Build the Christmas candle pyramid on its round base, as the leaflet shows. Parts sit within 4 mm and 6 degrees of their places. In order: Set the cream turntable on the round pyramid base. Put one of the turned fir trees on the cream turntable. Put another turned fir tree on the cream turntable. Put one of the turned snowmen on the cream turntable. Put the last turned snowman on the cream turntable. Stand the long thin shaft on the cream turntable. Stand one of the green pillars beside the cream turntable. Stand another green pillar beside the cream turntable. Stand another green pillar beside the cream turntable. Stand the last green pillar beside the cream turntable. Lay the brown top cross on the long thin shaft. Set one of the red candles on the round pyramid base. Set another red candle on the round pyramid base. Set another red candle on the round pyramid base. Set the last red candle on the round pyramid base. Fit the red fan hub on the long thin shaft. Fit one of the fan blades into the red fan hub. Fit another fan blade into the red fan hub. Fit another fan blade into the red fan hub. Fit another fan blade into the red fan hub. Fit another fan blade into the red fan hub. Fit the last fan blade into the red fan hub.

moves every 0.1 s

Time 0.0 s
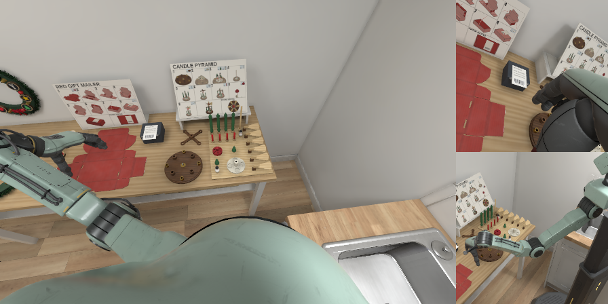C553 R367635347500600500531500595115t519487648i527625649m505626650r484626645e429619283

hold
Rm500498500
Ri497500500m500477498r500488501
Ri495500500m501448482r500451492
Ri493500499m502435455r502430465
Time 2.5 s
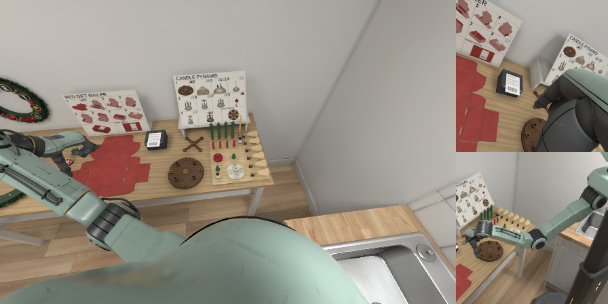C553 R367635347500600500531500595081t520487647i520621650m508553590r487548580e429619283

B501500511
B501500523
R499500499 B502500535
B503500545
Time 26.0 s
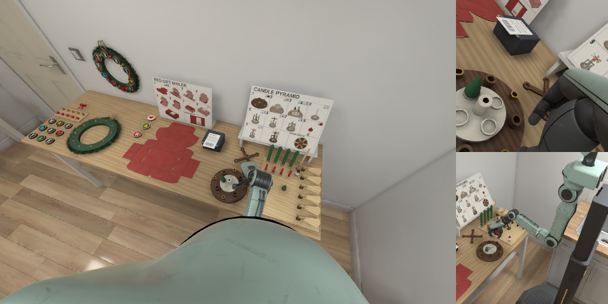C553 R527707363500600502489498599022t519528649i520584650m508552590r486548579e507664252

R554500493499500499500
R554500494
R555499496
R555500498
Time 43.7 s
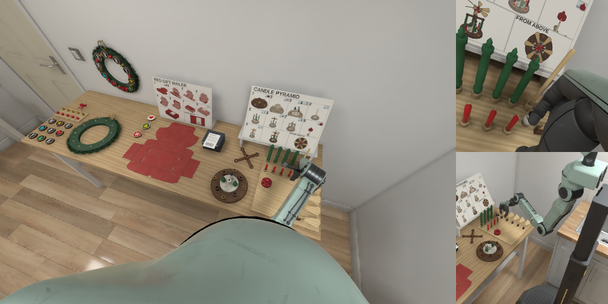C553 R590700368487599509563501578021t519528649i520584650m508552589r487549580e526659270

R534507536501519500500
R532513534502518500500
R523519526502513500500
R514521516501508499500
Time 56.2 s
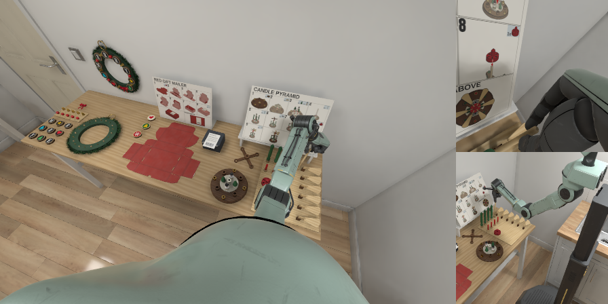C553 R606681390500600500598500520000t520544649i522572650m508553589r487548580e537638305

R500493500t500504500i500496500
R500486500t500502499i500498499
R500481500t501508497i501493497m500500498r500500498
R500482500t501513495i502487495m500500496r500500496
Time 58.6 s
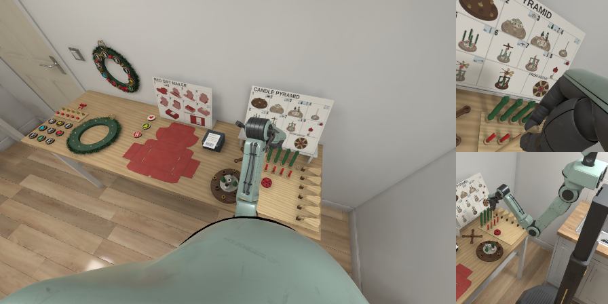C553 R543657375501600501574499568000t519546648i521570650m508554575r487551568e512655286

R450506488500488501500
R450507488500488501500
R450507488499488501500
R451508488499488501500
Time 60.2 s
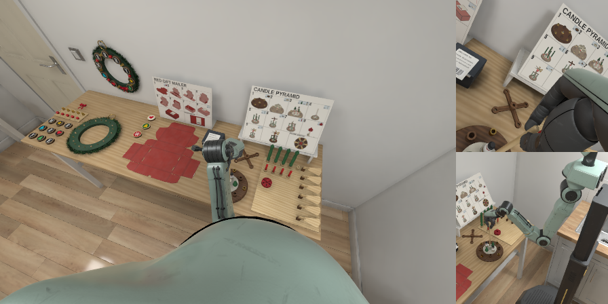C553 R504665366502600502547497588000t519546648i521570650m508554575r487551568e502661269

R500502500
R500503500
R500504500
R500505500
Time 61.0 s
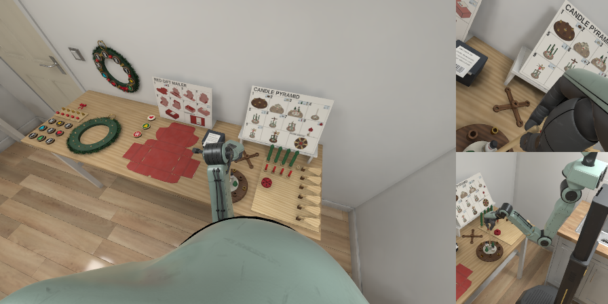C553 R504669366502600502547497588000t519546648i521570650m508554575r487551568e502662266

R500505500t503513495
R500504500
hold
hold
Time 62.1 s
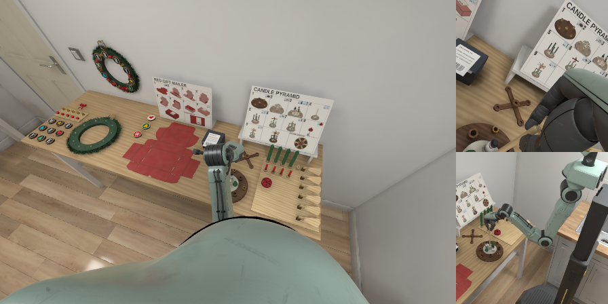C553 R504670366502600502547497588000t519544648i521572650m508554575r487551568e502662266

Rt500495500i499505500m500500501r500500501
R499499500t500492500i499506500m500500502r500498505
R500493499m500498509r500499506
R500485500i500501500m500499506r500499506
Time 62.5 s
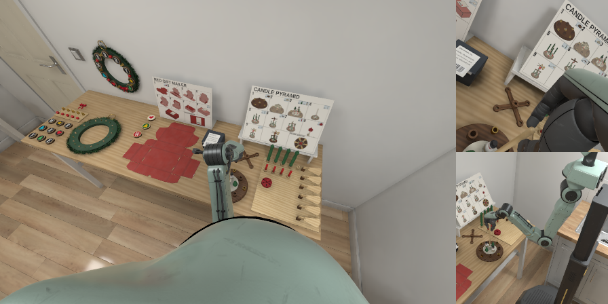C553 R504668366502600502547497588009t519537648i521578650m508552581r487550573e502662266

R500480500m500499509r500499506
R502480500m500500506r500499506
R512489501m500500506r500499504
R523500503t500497501i499502500
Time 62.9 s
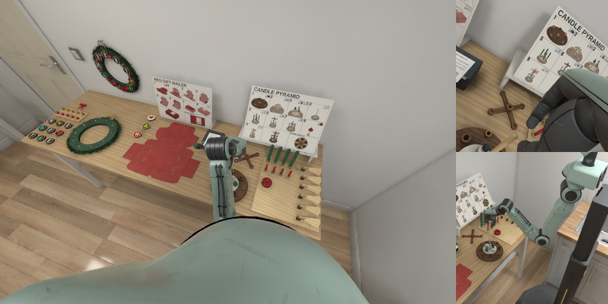C553 R508662366502600502547497588009t519536648i521577650m508552588r487549579e502661271

R535508507t500493501i499506500
R543511510t500492500i499508500r500500501
R545512515499500500500t500494500i499506500
R545513518
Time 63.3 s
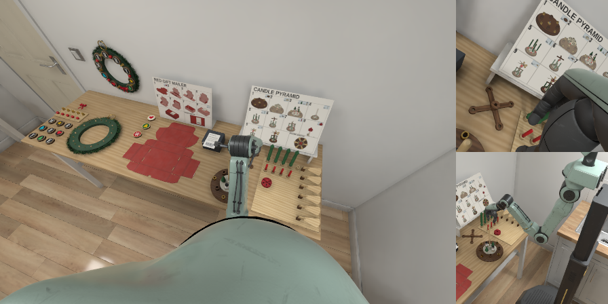C553 R526667372502600501547499588021t519528649i520584650m508552589r487549580e507660273

R544513521500501500500
R542512524
R540512527
R538513530500500500500
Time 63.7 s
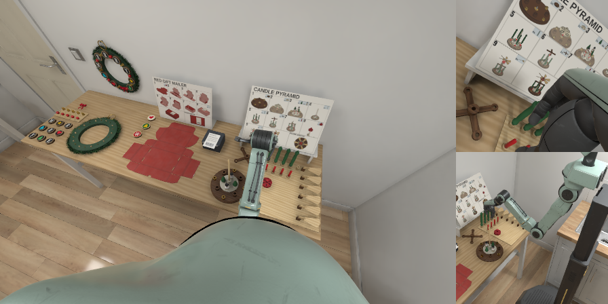C553 R544672382501600500548500588022t519528649i520585650m508552589r487549580e513658280

R536513533
R533512535501500500500
R530512537501500500500
R527511537
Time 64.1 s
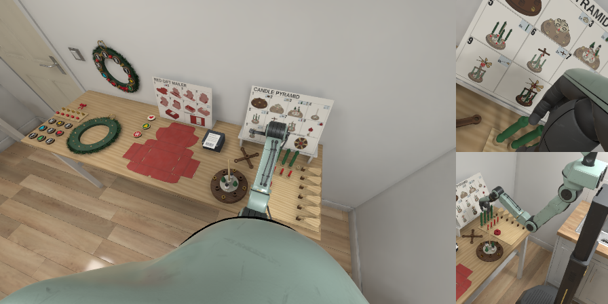C553 R559678398500600499547501588022t519528649i520585650m508552589r487549580e521651292

R521509533
R513507526501500500500
R505503515
R501500505
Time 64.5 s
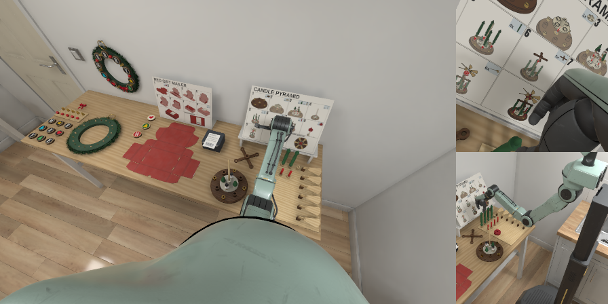C553 R564681407499600499547501588022t519528649i520585650m508552589r487549580e525645300

hold
hold
R499511500
R500523500500500499500t500503500i500498500
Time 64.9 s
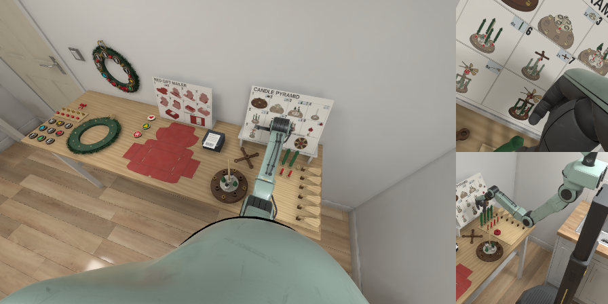C553 R564684407500600500547500588022t519528649i520585650m508552589r487549580e525646300

R500526499t500506500i500495500
R500521499
R500512500t500505500i500495500
Rt500504500i500495500
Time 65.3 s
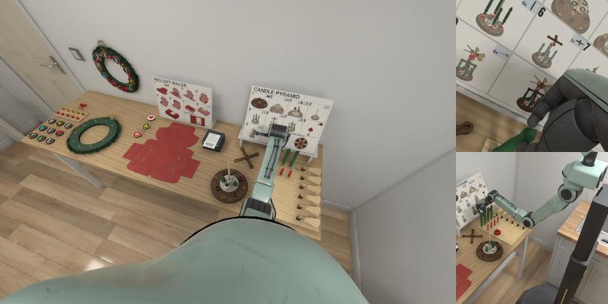C553 R564691407500600500547500588013t519534649i520579650m508552589r487549580e524647298

Rt500504500i501495500
Rt500504500i501495500
Rt500505500i501495500
Rt500505500i500495500
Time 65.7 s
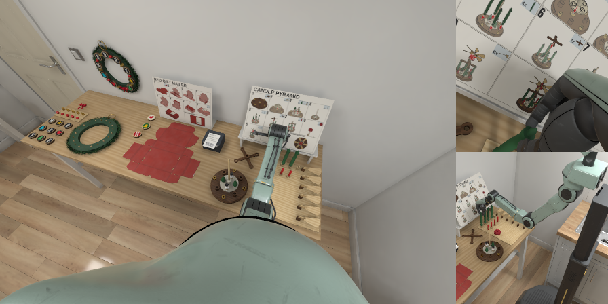C553 R564691407500600500547500588007t519538649i521575651m508552589r487549580e524647298

Rt501506498i501494498m500500499r500500499
R500499500t502513495i502487495m500500496r500500496
R500495500t502519493i503481493
R500489500i503482494m500500496r500500496
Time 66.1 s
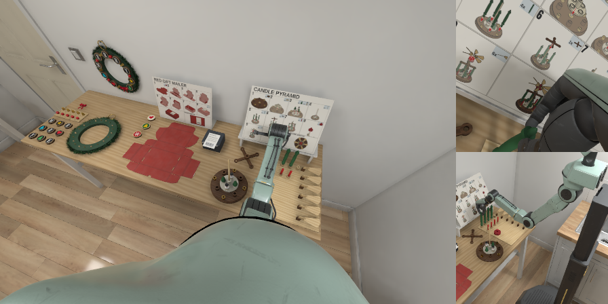C553 R564690407501600500547500588005t519539648i521573650m508553586r487549576e524647298

R500486500m500500496r500500497
R500487500m500500496r500500497
R500492500m500500496r500500497
R500497500m500500496r500501497
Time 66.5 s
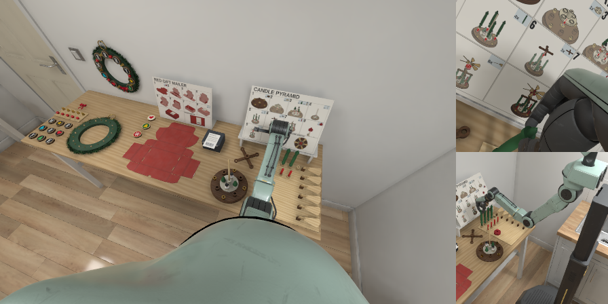C553 R564685407501600500547500588005t519539648i522573650m508553581r487549573e525647299

hold
Rm500500497r500501497
R498500499
R487499495t503518495m500501498r500501497
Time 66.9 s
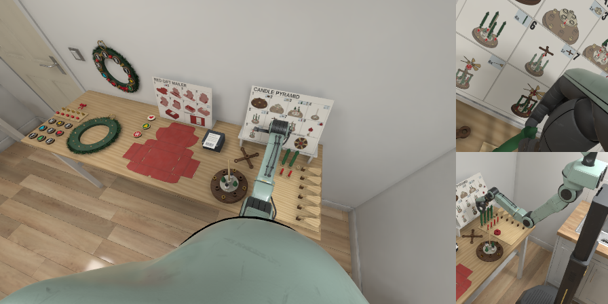C553 R563685406500600500548500588005t519539648i522573650m508553577r487550569e524647299

R474497490
R462496486501500500500
R453496483
R449496481
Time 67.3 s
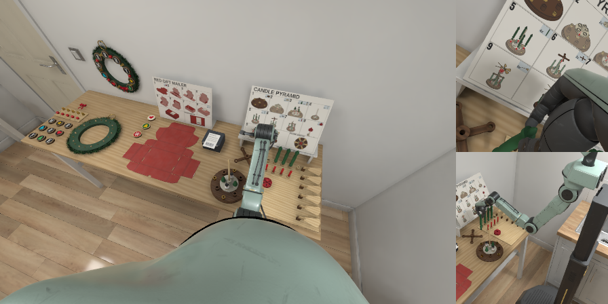C553 R545683400501600501547498588005t519540648i522573650m508554577r487551568e517652292

R449496481500500499500
R450496482
R450496482500500500500
R449497481
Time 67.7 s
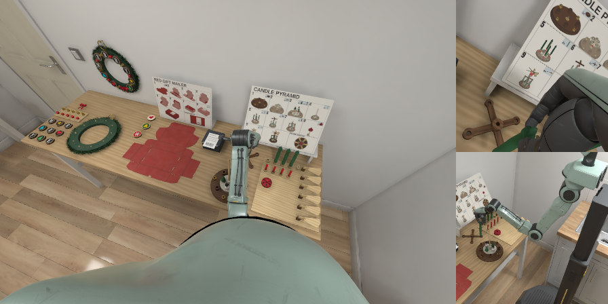C553 R523681392502600503548497588005t519540648i522573650m508554577r487551568e508657283

R448497481
R449498482500500500500
R452500483
R461502486
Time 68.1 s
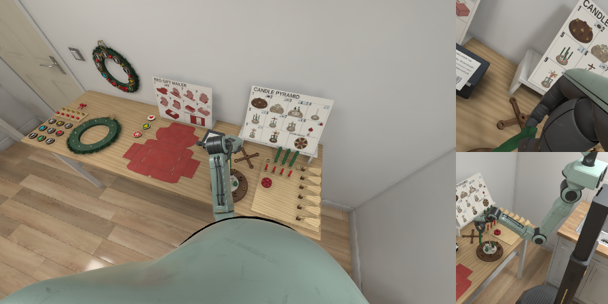C553 R502681384503600503548496588005t519540648i522573650m508554576r487551568e501659276

R472503490
R485503495
hold
hold
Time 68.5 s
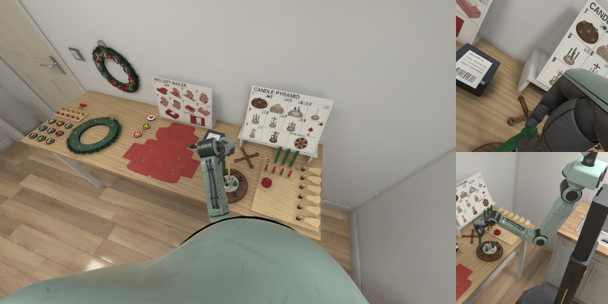C553 R496682382502600503548497588005t519540648i522573650m508554577r487551568e499660274

hold
hold
R500500500
R500501501
R500503501
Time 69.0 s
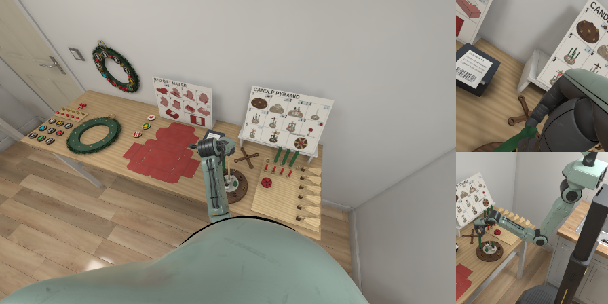C553 R496682382502600502548497588005t519540648i522573650m508554577r487551568e499659275

R500503500t504517495m500500499r500501500
R500502499
R500502500
R500504500
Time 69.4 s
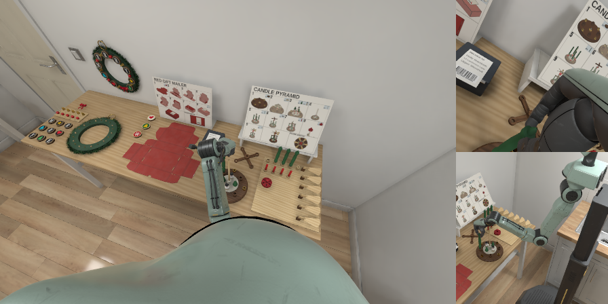C553 R496683383502600503548497588005t520539648i522573650m508554576r487552568e500660274

R500505500
R500500500
hold
hold
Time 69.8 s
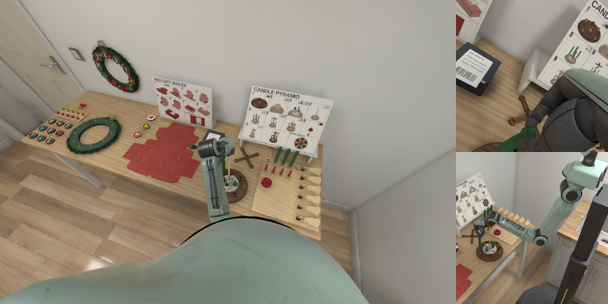C553 R496683383502600503548497588005t520539648i522573650m508554576r487552568e499660274

hold
hold
hold
R501500500
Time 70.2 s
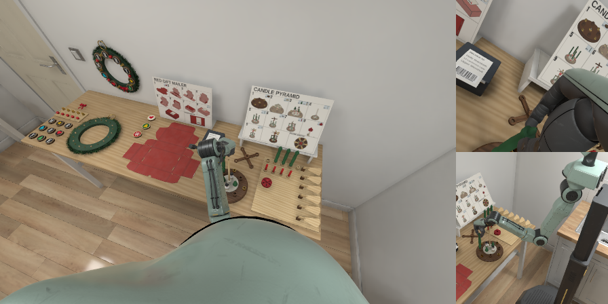C553 R496683383502600503548497588005t520539648i522573650m508554576r487552568e499660274

R501498500
R500495499
hold
R501498499499500500500
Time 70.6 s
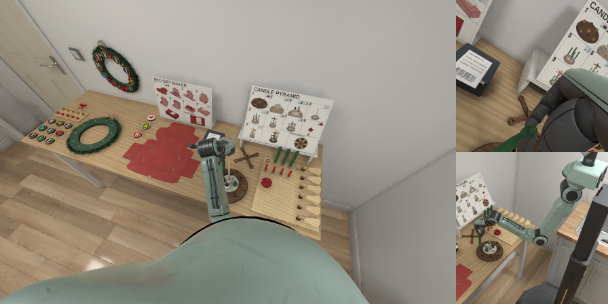C553 R496682382502600502548497588005t520539648i522573650m508554576r487552568e500660274

hold
hold
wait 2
R500500500
R499501501
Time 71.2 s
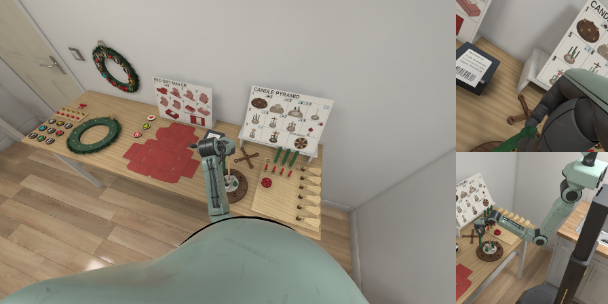C553 R497682382502600502548498588005t520539648i522573650m508554576r487552568e500659275

R499502501
R500502500
R500503500
R500503500
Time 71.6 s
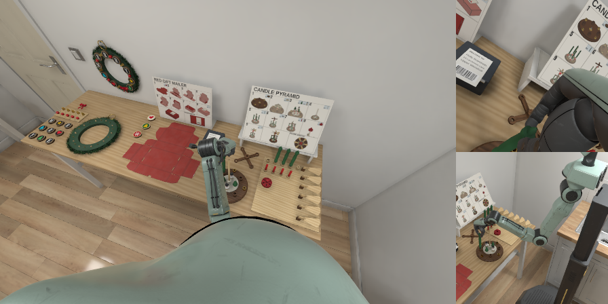C553 R496683382502600501548498588005t520539648i522573650m508554576r487552568e500659275

R500503500
R500504500
R500505500
R500505499
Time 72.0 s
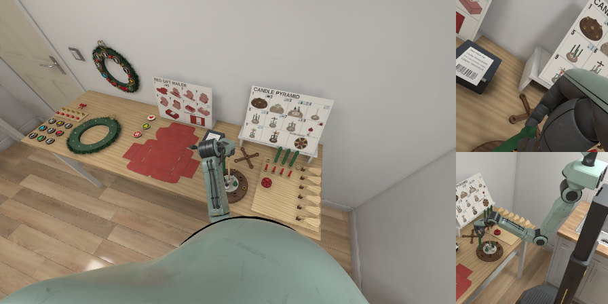C553 R496685382502600502548498588005t520539648i522573650m508554576r487552568e500660274

R500505499
R500505500
R500505500
R500505500
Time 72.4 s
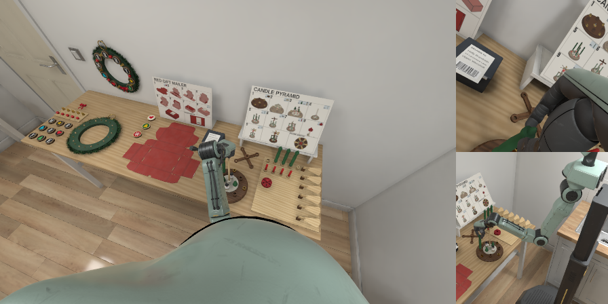C553 R496687382502600502548498588005t520539648i522573650m508554576r487552568e500660273

R500504500
hold
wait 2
R500499500t501509497i501491497
Rt500499500i500499500
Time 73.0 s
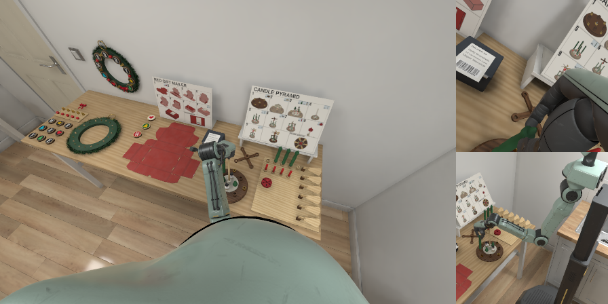C553 R496688382502600502548498588006t520539648i522573650m508554576r487552568e500660273

R500499500i500501500
hold
Rt501500500i500501500
Rt500499500i500501500
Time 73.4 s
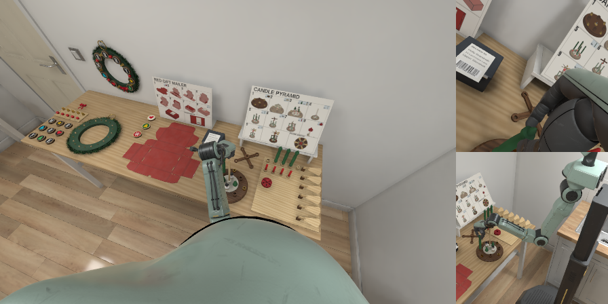C553 R496688382502600502548498588009t520537649i522575650m508554576r487552568e500660273

Rt500495500i499505500m500500501r500500501
R500498500t500493500i499507500m500499506r500498505
R500492500t500494500i499505500m500498509r500497508
R500486500t499497500m500498509r500497508
